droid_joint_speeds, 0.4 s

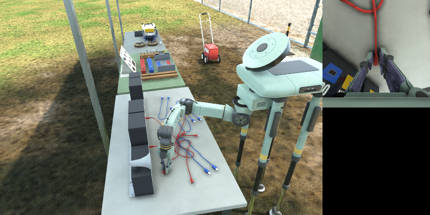R joints 27 95 -81 93 94 -90 10, 756 210 841, 8 13 -99, -83 56 0, 17. Torso joints 572. Base. Camera 821 1087 1808, -7 -85 -53, -99 12 -7

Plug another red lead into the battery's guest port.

[0.00, 0.00, 0.00, 0.00, 0.00, 0.00, 0.00, 1.00, 0.000, 0.000, 0.000, 0.000]
